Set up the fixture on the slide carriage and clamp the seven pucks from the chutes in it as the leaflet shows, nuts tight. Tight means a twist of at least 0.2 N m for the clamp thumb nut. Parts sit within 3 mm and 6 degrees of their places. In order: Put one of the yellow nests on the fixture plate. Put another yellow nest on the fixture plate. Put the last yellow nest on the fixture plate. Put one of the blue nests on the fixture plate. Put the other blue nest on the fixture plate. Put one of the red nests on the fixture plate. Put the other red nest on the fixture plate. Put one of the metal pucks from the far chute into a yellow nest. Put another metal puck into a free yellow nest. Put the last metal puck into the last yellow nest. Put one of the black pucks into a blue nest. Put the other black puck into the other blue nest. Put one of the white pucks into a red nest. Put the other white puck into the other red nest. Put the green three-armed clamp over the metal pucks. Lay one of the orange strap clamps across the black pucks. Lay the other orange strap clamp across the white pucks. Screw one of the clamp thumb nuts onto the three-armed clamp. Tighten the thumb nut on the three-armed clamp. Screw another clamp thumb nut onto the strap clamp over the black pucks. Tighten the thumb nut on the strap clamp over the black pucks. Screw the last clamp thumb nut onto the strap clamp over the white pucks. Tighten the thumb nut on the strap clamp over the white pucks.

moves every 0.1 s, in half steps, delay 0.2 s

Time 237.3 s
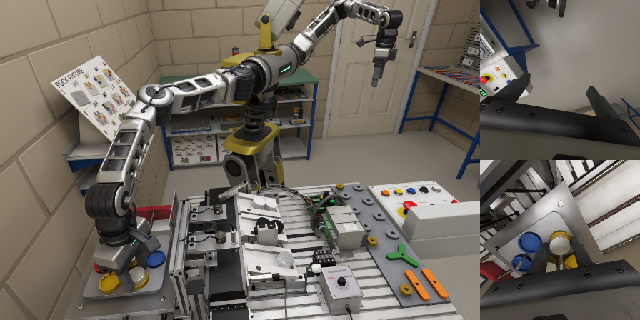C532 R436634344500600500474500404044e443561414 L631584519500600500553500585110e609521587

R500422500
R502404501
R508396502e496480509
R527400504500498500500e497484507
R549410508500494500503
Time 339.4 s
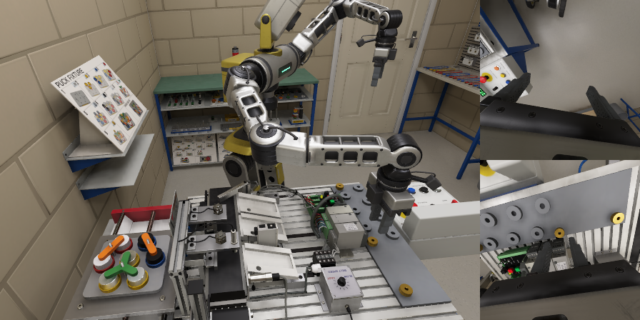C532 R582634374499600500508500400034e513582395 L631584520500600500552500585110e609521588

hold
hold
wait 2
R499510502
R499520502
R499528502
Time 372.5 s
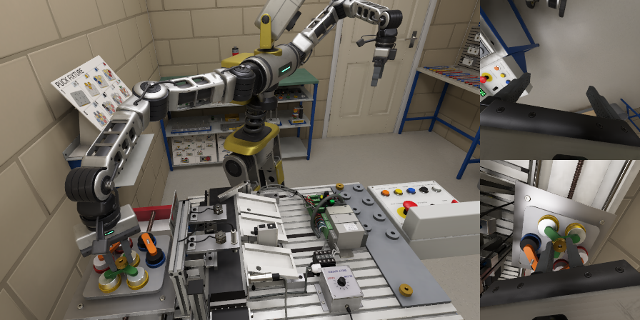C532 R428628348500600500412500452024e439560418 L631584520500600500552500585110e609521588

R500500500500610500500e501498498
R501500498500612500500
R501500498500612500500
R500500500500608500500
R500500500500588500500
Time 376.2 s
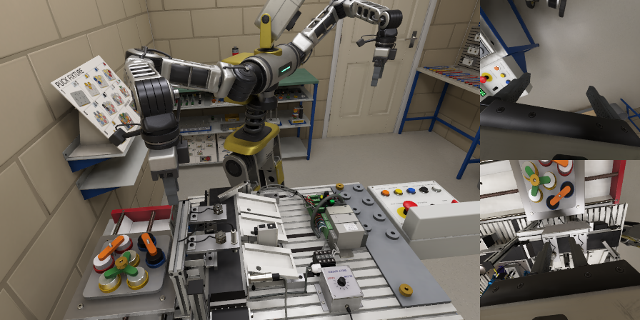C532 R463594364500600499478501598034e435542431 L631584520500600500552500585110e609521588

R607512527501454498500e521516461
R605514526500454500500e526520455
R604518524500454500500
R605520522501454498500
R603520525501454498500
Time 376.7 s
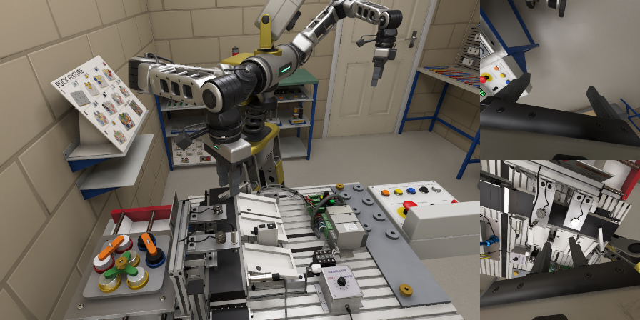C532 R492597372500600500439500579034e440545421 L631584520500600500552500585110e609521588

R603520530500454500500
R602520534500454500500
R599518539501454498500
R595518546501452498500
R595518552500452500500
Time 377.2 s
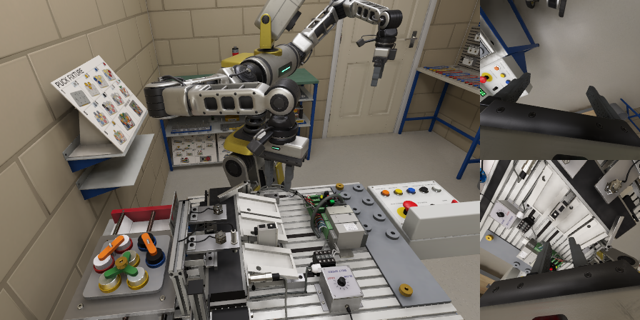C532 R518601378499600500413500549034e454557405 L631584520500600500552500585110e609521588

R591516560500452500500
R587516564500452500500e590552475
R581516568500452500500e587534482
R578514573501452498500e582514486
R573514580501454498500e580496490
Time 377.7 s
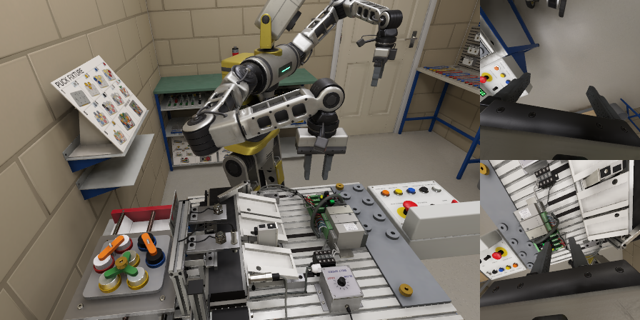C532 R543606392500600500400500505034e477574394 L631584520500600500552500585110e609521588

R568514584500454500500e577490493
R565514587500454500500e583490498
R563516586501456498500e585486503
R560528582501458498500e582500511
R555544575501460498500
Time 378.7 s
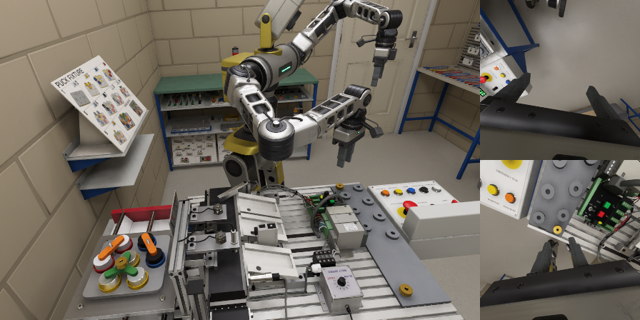C532 R578626434499600499428499431034e518580396 L631584520500600500552500585110e609521588

R500536500
R500516500
hold
hold
hold
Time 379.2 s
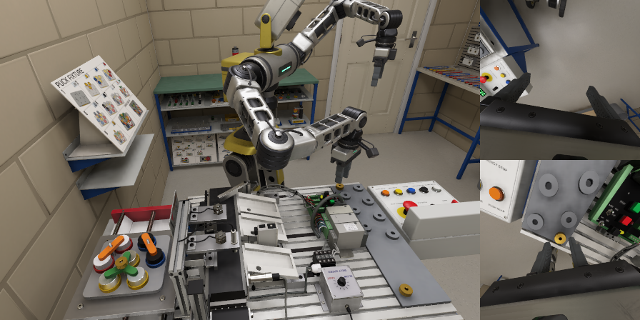C532 R579640435500600500429500430034e517586398 L631584520500600500552500585110e609521588

hold
R500508500
R498520499
R497528501
R499530502
R500528500
R500522500
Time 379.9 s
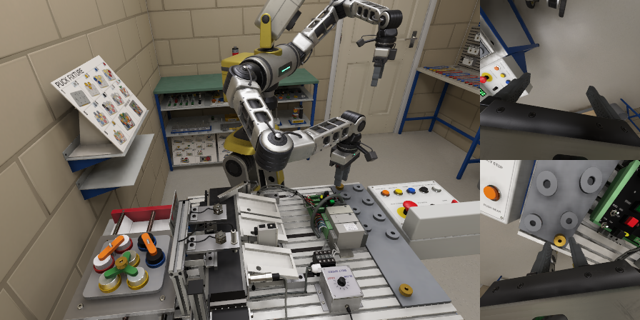C532 R578644435500600500429500430034e517588398 L631584520500600500552500585110e609521588

hold
hold
R500500500500500500482
hold
hold
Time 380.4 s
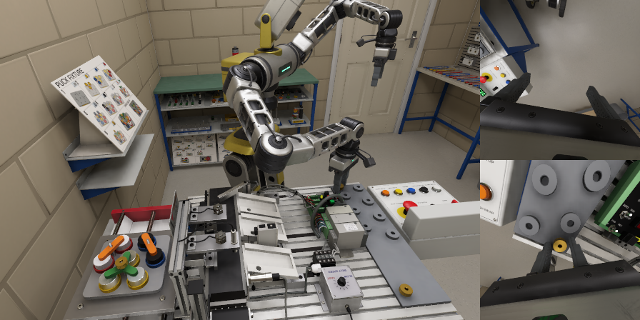C532 R579648435500600500429500430034e516590399 L631584520500600500552500585110e609521588

hold
hold
R500500500500500500492
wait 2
R500488500
R500474500
R500448500
R500426500
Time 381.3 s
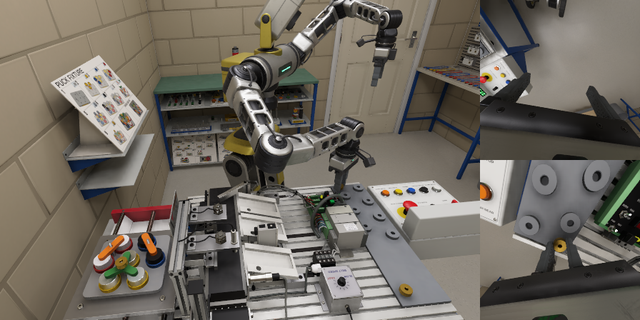C532 R579647435500600500429500430023e516590399 L631584520500600500552500585110e609521588

R499408497500498500500
R495400493502496501500
R484402477502490501500
R473412460499484502500
R457434442499474502500
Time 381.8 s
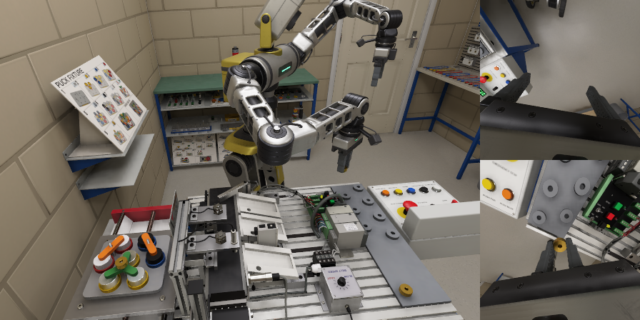C532 R578629435501600500429500429023e517581396 L631584520500600500552500585110e609521588

R447458426500466500500
R441476416500464500500
R439484415500464500500
R438488417500464500500
R439488419500462500500
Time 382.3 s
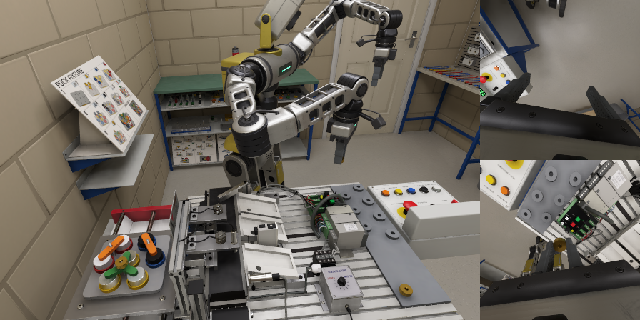C532 R566610417500600500450500414023e501573392 L631584520500600500552500585110e609521588

R435488424499462502500
R431488427499462502500
R428486432500464500500
R425484439500464500500
R421484446500462500500
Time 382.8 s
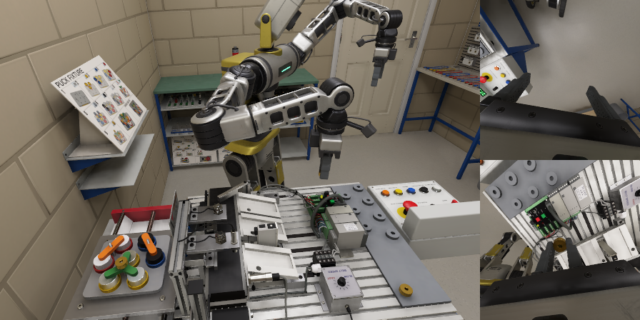C532 R548607396500600500483500402023e478568394 L631584520500600500552500585110e609521588

R417484451500462500500
R414484456500462500500
R411484459497462501500e435482538
R407482466499462502500e437486543
R403482471500462500500e440490546
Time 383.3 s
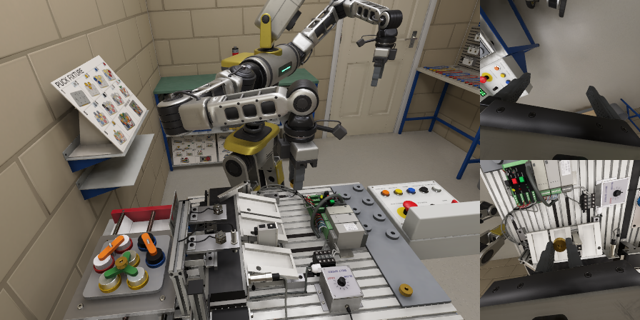C532 R526603381500600501518501402023e458562402 L631584520500600500552500585110e609521588

R400482476500462500500e445486549
R400482478500464500500e449486551
R399484480499464502500e457488548
R399486480499462502500
R399490480500462500500e465478550
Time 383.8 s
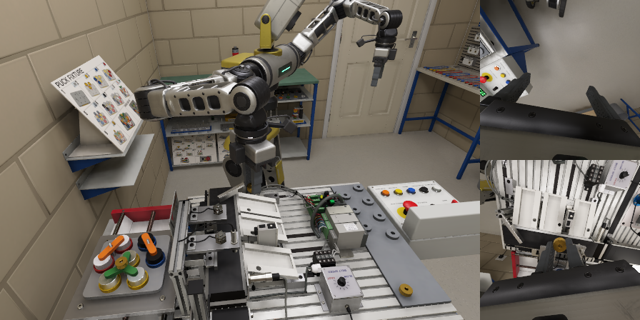C532 R502598374501600500548500412023e442558415 L631584520500600500552500585110e609521588

R398492482500462500500
R399494484499462502500
R399498484499462502500
R397502483500462500500
R398506486500462500500
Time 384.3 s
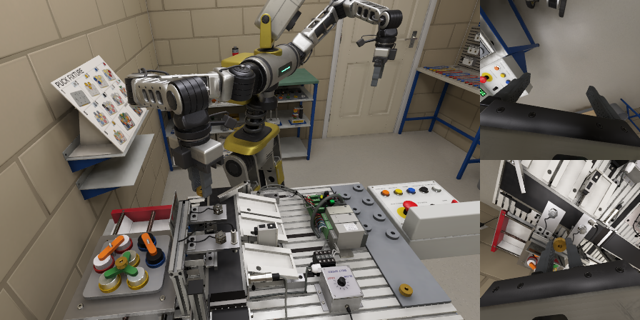C532 R471595368500600500577500437023e433554428 L631584520500600500552500585110e609521588

R400518487499464502500
R406534488499466502500e491514514
R431562491499474502500
R458586495499484502500
R481590498
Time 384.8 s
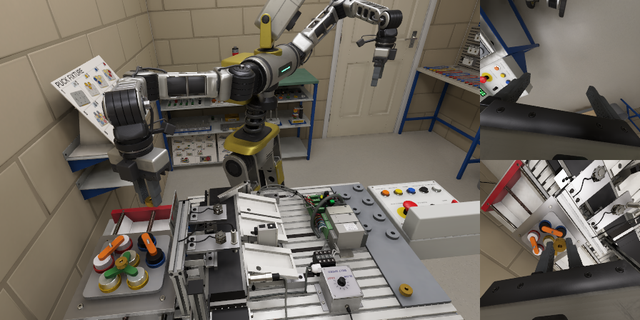C532 R444600364501600500594500466023e429555434 L631584520500600500552500585110e609521588

R496580500500498500500
R502558501e499522497
R502534501
R500516500
R500504500
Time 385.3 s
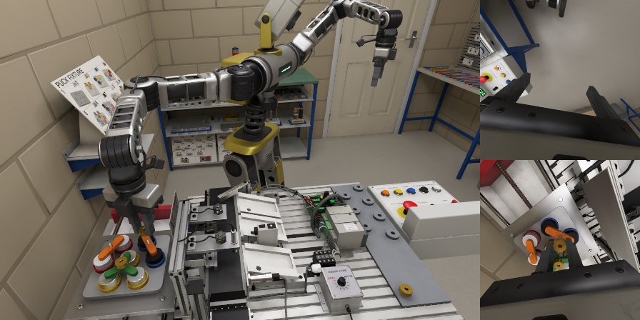C532 R438621364500600500596500473023e429561435 L631584520500600500552500585110e609521588

hold
hold
hold
R501504498
R499510497
R499514497
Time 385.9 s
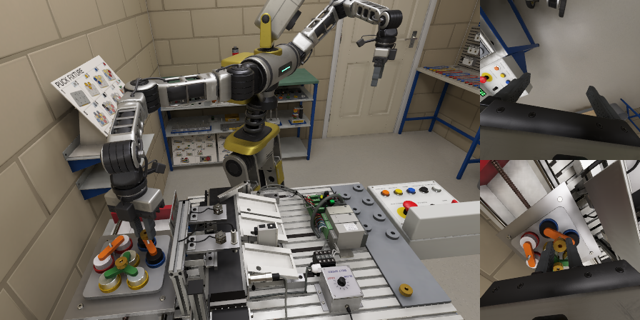C532 R438623364500600500596500473023e428562435 L631584520500600500552500585110e609521588

R500514500
R500512500
R498512499
R499506497
R499504497
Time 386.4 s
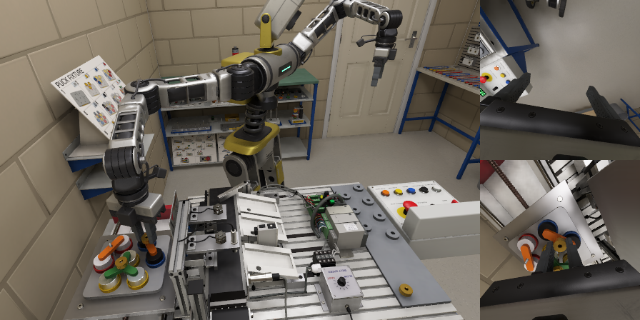C532 R438627364500600501596500473023e429563434 L631584520500600500552500585110e609521588

hold
hold
R499504497500546500500
R499504497500594500500e500502500
R499504497500612500500
R499504497500614500500
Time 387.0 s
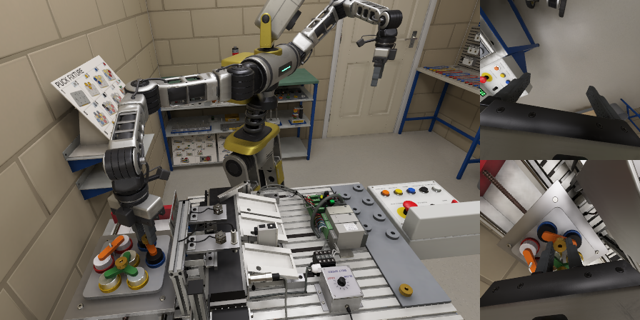C532 R438627364500600501588500452023e429562434 L631584520500600500552500585110e609521588

R499504497499614502500e500498500
R499504497499614502500
R499504497500614500500e500500500
R499504497500614500500
R499502497500614500500e500500500
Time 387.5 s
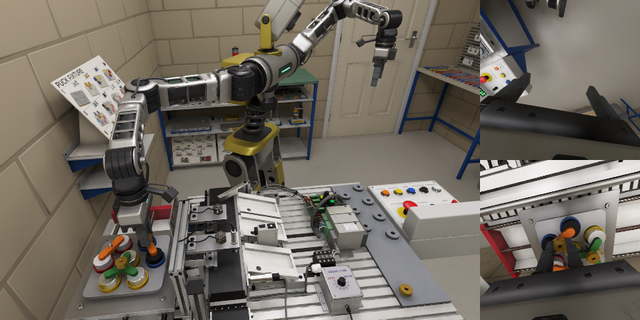C532 R438627364500600500511500401023e429562434 L631584520500600500552500585110e609521588

R499502497500614500500
R500502496500614500500
R500502496500614500500e502496496
R500502496500614500500
R500502496500616500500e501498498
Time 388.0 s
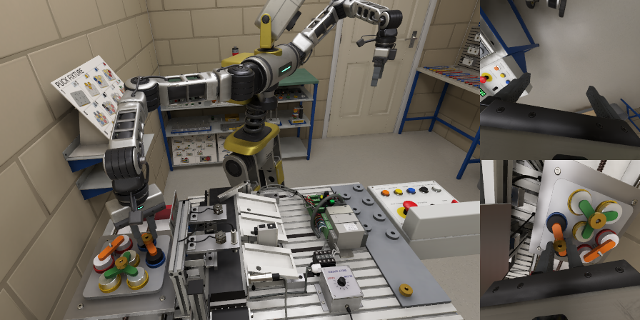C532 R438627364500600500413500451023e429560434 L631584520500600500552500585110e609521588

R500502496500616500500
R500502496500614500500
R499502497499614502500e501496498
R499502497499614502500
R499502497500614500500
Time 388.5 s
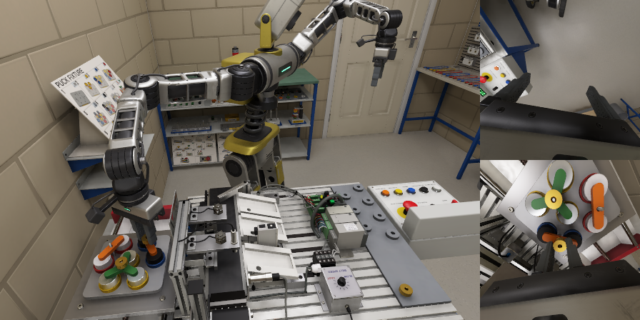C532 R438627364500600500415500553023e429559434 L631584520500600500552500585110e609521588

R497502496500614500500e502496496
R497502496500614500500
R499502497500614500500
R499502497500614500500e502494496
R499502497500614500500
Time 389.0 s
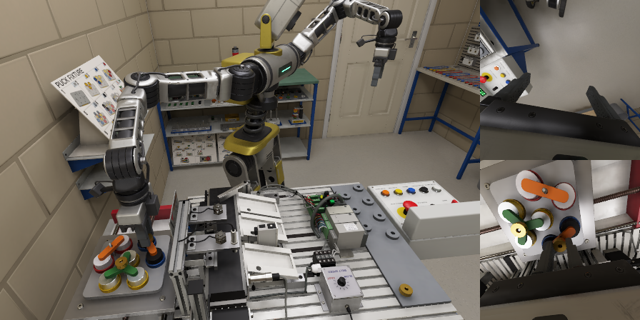C532 R438627364500600500505500600023e429557434 L632584520500600500552500585110e609521588

R499502497500614500500e503494495
R499502497500606500510
R499502497500568500509
hold
hold
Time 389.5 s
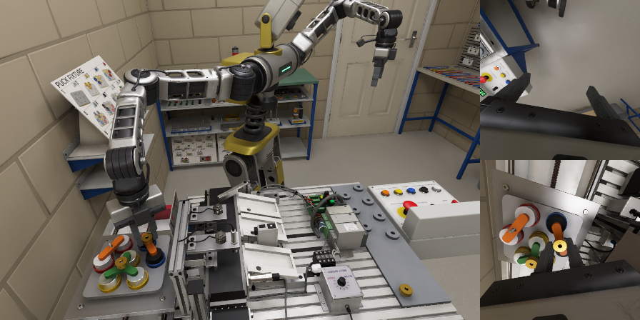C532 R438627364500600500587500550033e430555433 L631584520500600500552500585110e609521588

R499498502500492500500
R500500500500452500500e498512499
R500500500500408500500
R500500500500388500500
R500500500500386500500e498512499
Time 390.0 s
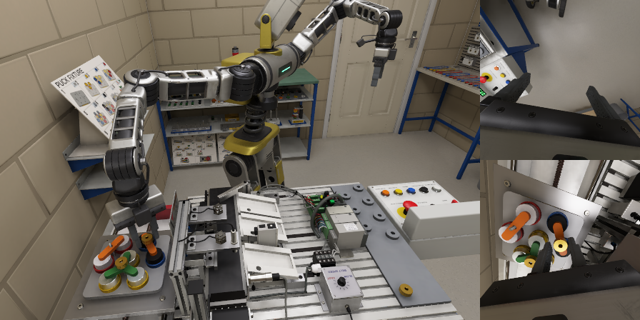C532 R438627363500600500575500567032e430555433 L631584520500600500552500585110e609521588

R500500500500386500500
R500500500500384500500
R500500500500384500500e498506504
R500500500500384500500
R498500499500386500500e498508504
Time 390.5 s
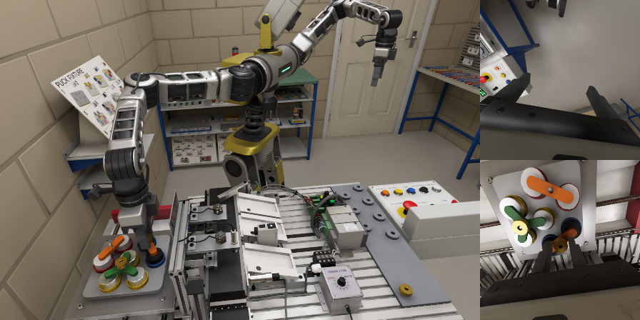C532 R438627363500600500476500597032e430557434 L631584520500600500552500585110e609521588

R500500500500386500500
R500500500500384500500e499506502
R500500500500384500500
R500500500500384500500e498508504
R500500500500384500500
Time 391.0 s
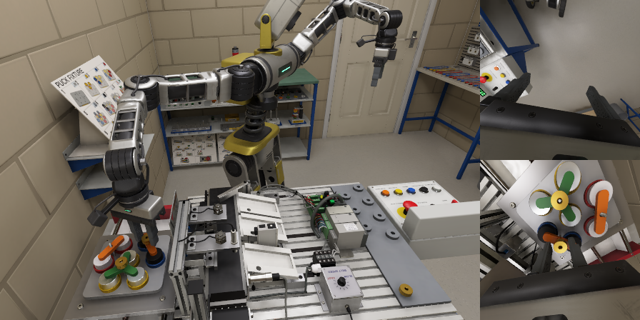C532 R438627363500600500403500523032e429559434 L631585520500600500552500585110e609521588

R500500500500386500500e498508504
R500500500500386500500
R500500500500384500500
R500500500500384500500e499504502
R500500500501386498500
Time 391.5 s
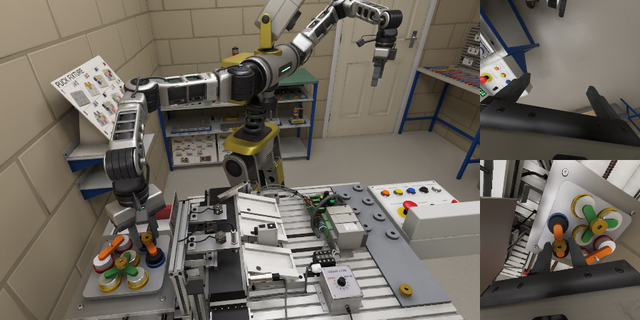C532 R438627363500600500434500425032e429561434 L631584520500600500552500585110e609521588

R500500500501386498500e499510502
R500500500500384500500
R500500500500384500500
R500500500500384500500e499506502
R500500500500384500500
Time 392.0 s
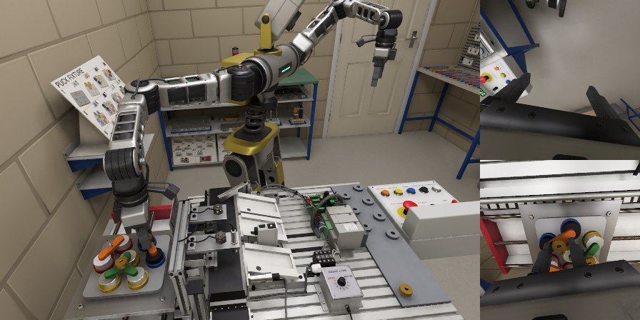C532 R438627363500600500537500407032e429562434 L631584520500600500552500585110e609521588

R500500500500386500500
R500500500500394500483e499506502
R500500500500432500500
R500502500500476500500
hold
